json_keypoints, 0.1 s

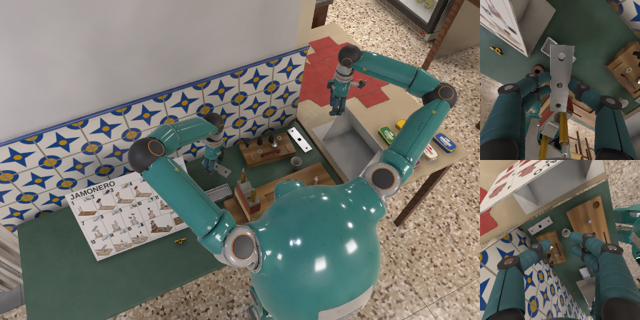R 394 -329 348, 1 1 -100, -92 38 0, 28, tips 0 -23 145, 12 22 146, -12 22 146. L 405 144 237, 0 1 -100, 54 -84 -1, 24, tips 0 21 144, 12 -20 146, -12 -21 146. Base. Camera -312 362 1336, 52 -23 -82, -41 -91 -1
{"right": {"points": [393.0, -330.1, 468.0, 415.9, -337.9, 348.0, 371.4, -319.4, 347.9], "thumb": [0.0, -22.9, 145.3], "index": [11.5, 22.3, 146.3], "middle": [-11.5, 22.5, 146.4]}, "left": {"points": [404.9, 142.3, 356.5, 416.5, 125.4, 236.3, 392.8, 162.5, 236.8], "thumb": [0.0, 20.5, 144.4], "index": [11.5, -20.4, 145.6], "middle": [-11.5, -20.6, 145.9]}, "base": [0.0, 0.0, 0.000]}

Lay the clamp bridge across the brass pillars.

{"right": {"points": [392.7, -330.0, 467.7, 415.6, -337.8, 347.7, 371.3, -319.3, 347.7], "thumb": [0.0, -23.0, 145.3], "index": [11.5, 22.1, 146.2], "middle": [-11.5, 22.4, 146.3]}, "left": {"points": [358.1, 138.4, 400.7, 362.3, 126.6, 280.4, 352.6, 154.0, 280.9], "thumb": [0.0, -2.8, 133.8], "index": [11.5, -1.8, 138.8], "middle": [-11.5, -2.0, 138.8]}, "base": [0.0, 0.1, 0.000]}
